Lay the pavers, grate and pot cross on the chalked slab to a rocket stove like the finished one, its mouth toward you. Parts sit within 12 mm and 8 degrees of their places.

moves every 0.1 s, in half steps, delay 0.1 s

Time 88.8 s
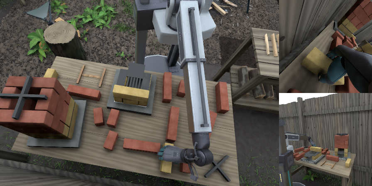C564 R548735266500600500402500520053t515517622i521588623m504581623r488580620l472581606e575680289

Rt502527492i500484500m500491498r500497500l500499500
Rt503530490i500484500m500491498l500498500
Ri500489499m500490498r500494499
Rt503529490l500502500
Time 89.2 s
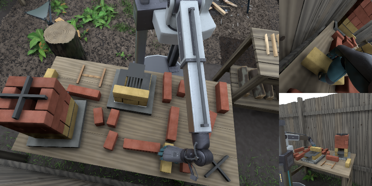C564 R548735266500600500402500519045t515520621i521580624m504579622r488579620l472581606e575680289

Rl500499501
R498500499m500489498
R498488499l500499500
R498472499t502529490l500498500
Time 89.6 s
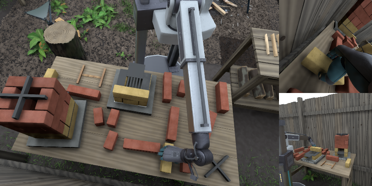C564 R548735266501600500402501519045t516520621i521580623m504579623r487579619l472581607e574680289

R498448499
R498428501
R498402506
R501392513
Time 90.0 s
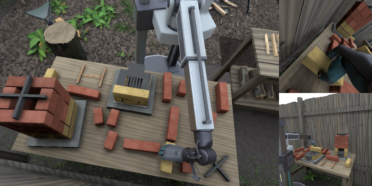C564 R547724267501600500402501520045t517520621i521580623m503579623r487579619l472579607e574672290

R502394528t499528491i500489500m501489498r501494499
R502404544500498500500
R503418563
R504430578
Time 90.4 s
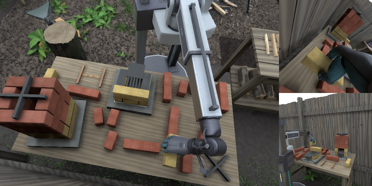C564 R548703274501600499402501519045t517520622i521580623m504579623r488579619l472579607e574653296

R506446589500498500500
R506460595t499529490
R507468600
R507476600502498501500
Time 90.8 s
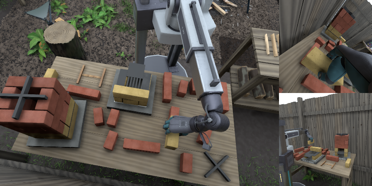C564 R549692294501600499402501518045t516520622i521580623m504579623r488579619l472579607e575643316

R509480600
R509480600502498501500
R505480591
R505484576
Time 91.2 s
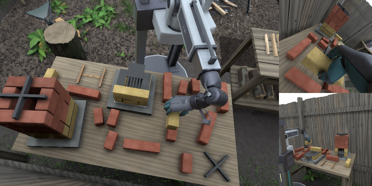C564 R551689317500600499401501516045t516520622i521580623m504579623r488579619l472579607e577640339

R504488557501498498500
R502490538
R501492519502500501500t498529490
hold
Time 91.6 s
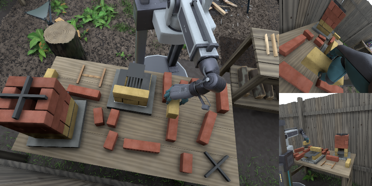C564 R551687328501600499401501515045t516520622i521580623m504579623r488579619l472579607e577638353

hold
hold
hold
B493497500
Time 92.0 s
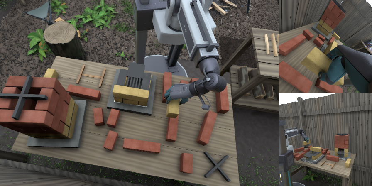C564 R552687328501600499401501515045t515520622i521580623m504579623r488579619l472580606e577638353

B482492500
B470488500
B460483500
B453480501
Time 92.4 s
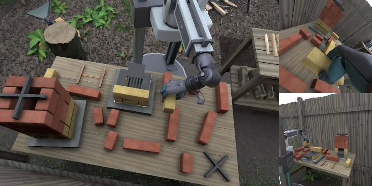C564 R546688337501600500401501515045t515520622i521580623m504579623r488579619l472580606e573638360

B448478501
B445477500
B445477500
B449478501
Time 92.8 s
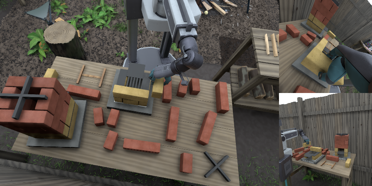C564 R532687358501600499401501515045t515520622i521580623m504579623r488579619l472580606e559638380

B456481501
B464485500
B474489500
B487494500
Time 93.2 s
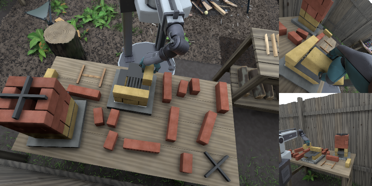C564 R521687375501600499401501515045t515520622i521580623m504579623r488579619l472580606e547638398

hold
hold
hold
hold
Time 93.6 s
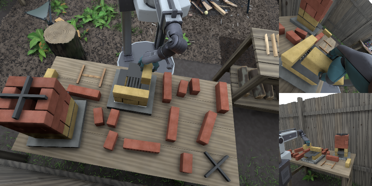C564 R520688376501600500401501515045t515520622i521580623m504579623r488579619l472580606e545638401

hold
hold
R500496500
R500506500
R500520500t501529490i500490500m501489497r500494500
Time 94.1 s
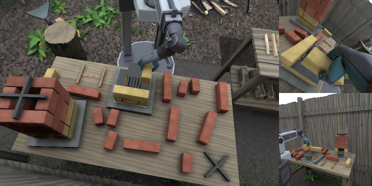C564 R520688376501600499401501515045t515520622i521580623m504579623r488579619l472580606e545638401

R502536501501500498500
R502548501
R502546501
R502538499501500498500
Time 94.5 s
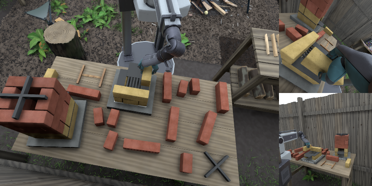C564 R520696377502600500401502515045t515520622i521581624m504579623r488579620l472580606e545645401

R498528491
R496520484
R497516480
R497514482
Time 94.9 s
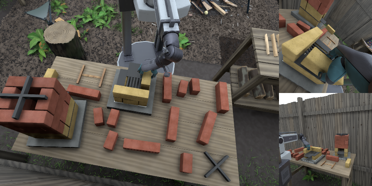C564 R520704375502600500401502515045t515520622i521580624m504579623r488579620l472580606e545652400

R497510489
R498502493
hold
hold
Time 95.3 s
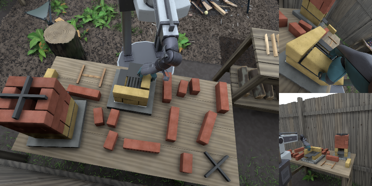C564 R520708372502600500401502515045t515520622i521580624m504579623r488579620l472580606e544655397

R500494500
hold
Rt496505499i500501500m500508500r500508500l500507498
Rt494490500i500508499m500514501r501514500l502509497
Ri499509499m501514501r501514499l502509497
Rt498489500i499508499m500514500r500512499l500509497
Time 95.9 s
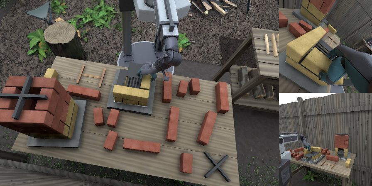C564 R520708372502600500401502515052t512519622i521584623m504586623r488586620l472585605e544654397

R498506499t498491499m500506499
Rt498490499i501503499m499501499r499502500l499503499
R501504498t498493500i501502500
Ri501502500
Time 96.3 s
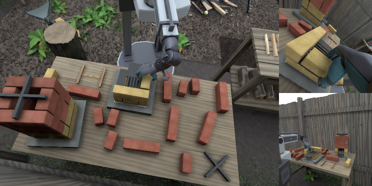C564 R520708372502600500401502515075t509505621i520592622m505597623r488597619l473594602e544655397

Rm500499500l500499501
hold
Ri500501500l500500501
Rl499502499
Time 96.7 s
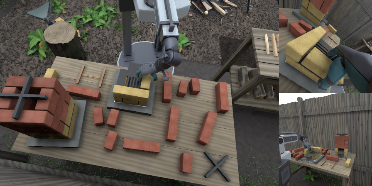C564 R520708372502600500401502515079t508501622i521594622m504595623r487596619l473593603e545655397

hold
R499498498t507500500i500498500m500498500r500497500l500498501
R499486498t507503500i500495501m500495500r500494500l500496502
R498470499t506504500i500497501m500495500
R494454500t502500500i500497501m499500500
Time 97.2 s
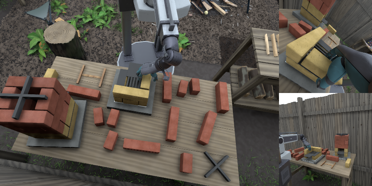C564 R520706372502600500401502515074t514503622i521591622m504592623r487592619l472591603e544654397

R484444499t501505501i500495501m500499500
R451450503t501500500i500499500m500499500
R417464505t500502500i500499500
R400484507t500509500i500496501m500497500
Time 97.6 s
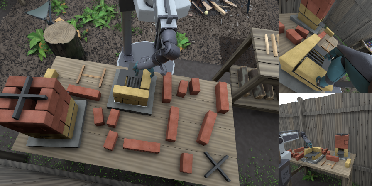C564 R512695373503600500401503515069t515505622i521588623m504590623r487590619l472590604e540645397

R396502506499502502500t499500500i500501500m500499500
R396510506t500499500
R394512507t500496500
R394512507
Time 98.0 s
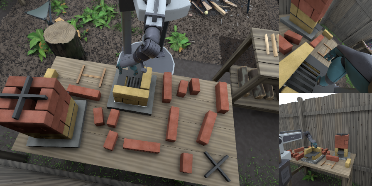C564 R489695375503600500401503516067t515507622i521588623m504589623r487590619l472590604e522644399

R394512507
R394512507
R396512506
R396512506501500504500
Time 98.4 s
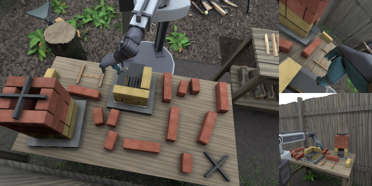C564 R466697377503600500401503516068t515506622i521589623m504589623r487590619l472590604e503645400

R394514507
R394514507
R396512506
R396512506
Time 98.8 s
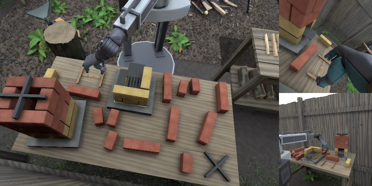C564 R442700378502600500401502516068t515506622i521589623m504589623r487590619l472590604e484648400

R396512506
R394512505
R394512505499502502500
R396512506
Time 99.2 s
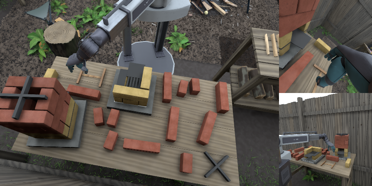C564 R419702380502600500401501516068t515506622i521589623m504589623r487590619l472590604e464650400

R396514506
R396514506
R396512506
R396512506
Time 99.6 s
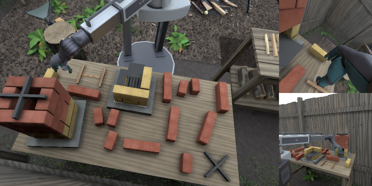C564 R395704382501600500401501516068t515506622i521589623m504589623r487590619l472590604e443652399

R396514506
R399520504
R403530505501500504500
R422544503
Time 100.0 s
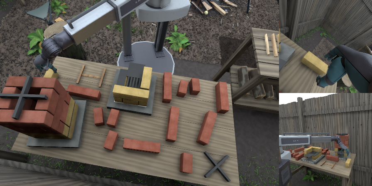C564 R372708384501600500401501517068t515506622i521589623m504589623r487590619l472590604e422655399

R448554500
R473552500
R492540498
R502522499
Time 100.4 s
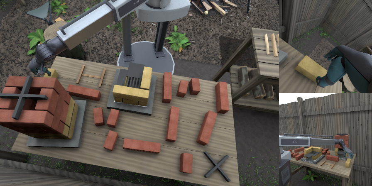C564 R362719385500600500401500517068t515506622i521589623m504589623r487590619l472590604e410664399

hold
hold
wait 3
R505498497
R506498495
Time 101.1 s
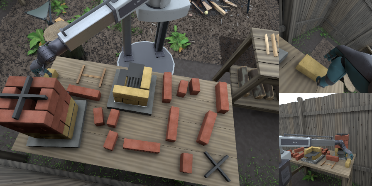C564 R362721385500600500401500517068t515506622i521589623m504589623r487590619l472590604e410667399

R503498497
hold
hold
R501522498t500505500i500497500m500497500r500496500l500497501
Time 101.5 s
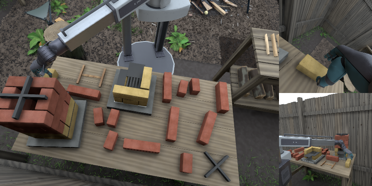C564 R363720384500600500401500517068t515506622i521589623m504589623r487590619l472590604e411667399

R501546496t500506500i500495500m500495500r500494500l500496501
R501550496501500498500i500495500m500495500r500494500l500496501
R502542499i500495500m500495500r500494500
R502534499i500494500m500495500r500495500l500501500
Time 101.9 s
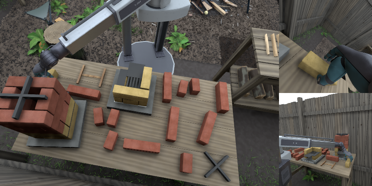C564 R362729384500600500401500516058t515511622i521584623m504584623r487584619l472586605e410673398

R502524499t500501500i500494500m500495500r500495500
R502514499t500502500i500495500m500495500r500495500l500501500
R501510498t500503500i500495500m500495500r500495500l500497501
Rt500504500i499500500m500495500r500495500l500496501
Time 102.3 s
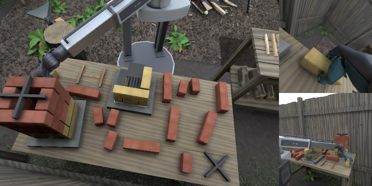C564 R363734384500600500401500516050t515513622i521578623m504579623r487578619l472587605e410679398

Rt500504500i500501500m500501500r500501500l500496501
Rt500505499i500497500m500498500r500499500l500495501
Rt501517496i500489499m500494498r500498500l500493502
Rt503528492i499482498m500489498r500495500l500491502
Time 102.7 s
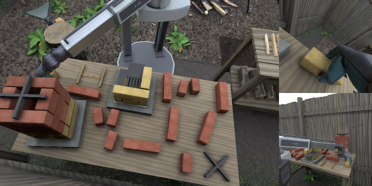C564 R363735384500600500401500516047t515516622i521578623m504578623r487578619l472581606e410679398

Rt503531490i499481497m500489497r500494499
Rt503532490i500480497m500488497l500498500
Rt503533489m501488497r501494499l501498500
Ri500480496
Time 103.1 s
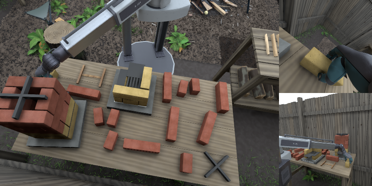C564 R362735384501600500401500516044t516517622i521576623m503576623r487576619l472577607e410679398

Rl500499500
R502496499l500495500
R504486499
R505470497
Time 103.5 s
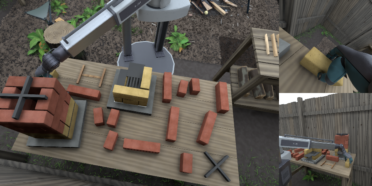C564 R362735384501600500401501516044t517517622i521576623m504576623r488575619l472575607e410679398

R511448499
R523432500t499534488l500500501
R546418499
R569420499l501498500
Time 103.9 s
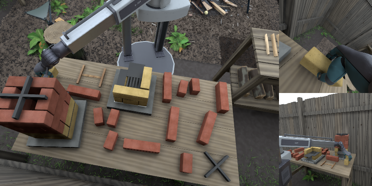C564 R366724384500600500401500516044t517516622i521576623m504575623r488575619l472574608e412672399

R585432500t499533489l501499500
R592444497500500500500
R596450499
R596452499
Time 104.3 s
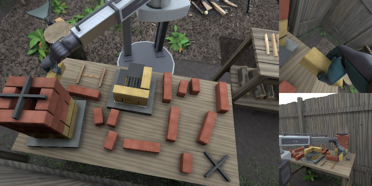C564 R385711384500600500401500516044t516516622i521575623m504575623r488575619l473575608e429659400

R594452500500500500500
R596452499
R599450497
R598450499
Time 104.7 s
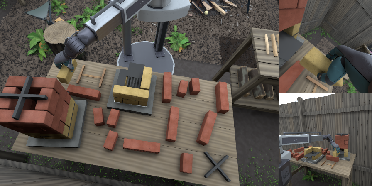C564 R406702384499600500401499517044t516516622i521575623m504575623r488575619l473575608e449651402

R598452499t498534489i499481497
R596454499
R598454499
R598454499
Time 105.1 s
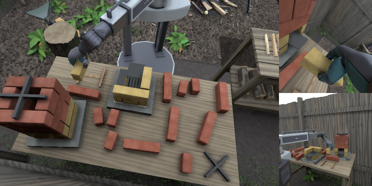C564 R427692384499600500401499517044t515516622i521575623m504575623r488575619l473575608e468643404

R599460497
R599464497
R599470497
R602474498
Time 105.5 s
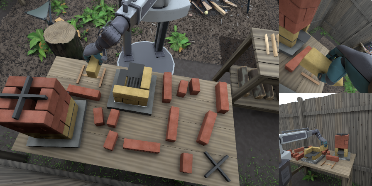C564 R449685384499600500401499516044t515516622i521575623m504575623r488575619l473575608e487637406

R605486497
R605500497
R594522498
R582546497
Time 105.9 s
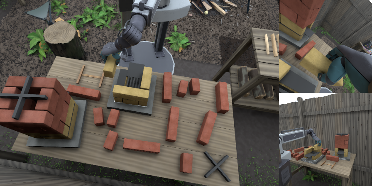C564 R472684384499600499401499516044t515516622i521575623m504575623r488575619l473575608e506635407

R557562498
R532564499
R515554498
R505536497500500500500
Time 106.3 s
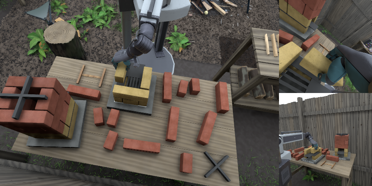C564 R483699384500600500401500516044t515516622i521575623m504575623r488575619l473575608e516646408

R502514499
hold
hold
hold
R495504490501498498500
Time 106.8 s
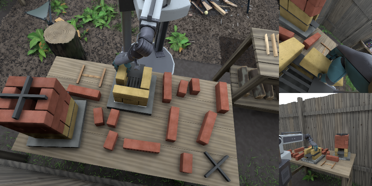C564 R483702384499600500401499516044t515516622i521575623m504575623r488575619l473575608e517651408

R491514481499498498500
R492516479499500498500t501534489i500482497m500490498l499499500
R493514481499500498500
R495508488
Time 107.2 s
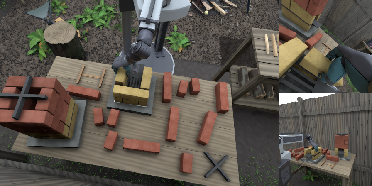C564 R482706381501600499401501516044t515516622i521575623m504575623r488575619l473575608e515653405

R498502493l500496500
hold
hold
hold
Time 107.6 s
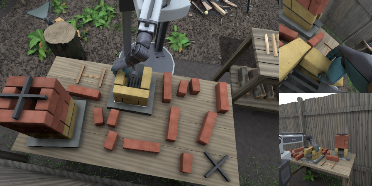C564 R481708379501600498401502515044t515516622i521575623m504575623r488575619l472574607e514655403

Rl500499500
hold
R499496502
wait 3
Rt494493500i500508500m500511501r500513500l500510498
